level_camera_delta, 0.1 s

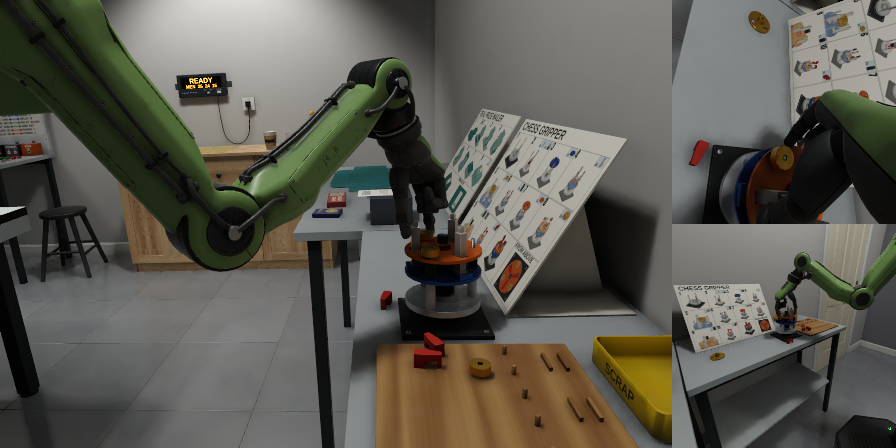R 115 210 693, 6 96 -29, 57 21 80, 46, tips 15 5 124, 15 88 125, 6 43 74, -10 40 66. Base. Camera 352, -1 27 96, 100 5 0

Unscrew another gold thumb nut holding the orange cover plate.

R492500499500498500499t500500500i500500500m500500500r500500500 B500500500
